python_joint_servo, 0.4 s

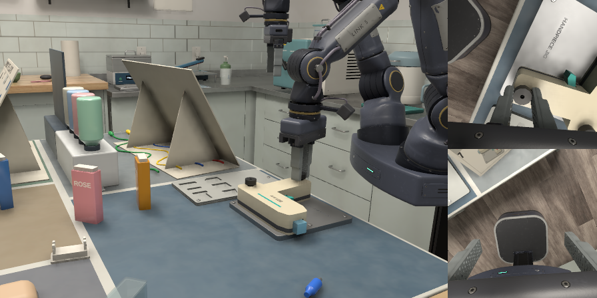R joints -29 28 6 80 -19 85 38, 444 -43 1102, 0 0 -100, 0 -100 0, 110. L joints -17 27 -36 104 -5 48 123, 437 313 914, 0 0 -100, 69 72 0, 23. Torso joints 495. Base. Camera 652 1169 1195, -6 -96 -26, -100 5 2
right.servo_j([-0.498, 0.480, 0.106, 1.389, -0.338, 1.484, 0.662])
right.gripper.move(0.110)
left.servo_j([-0.296, 0.468, -0.634, 1.812, -0.081, 0.842, 2.155])
left.gripper.move(0.023)
torso.move(0.495)
base.move(0.000, 0.000, 0.000)

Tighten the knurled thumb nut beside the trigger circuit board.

left.servo_j([-0.128, 0.423, -0.407, 1.817, -0.229, 0.851, 1.305])
left.gripper.move(0.016)
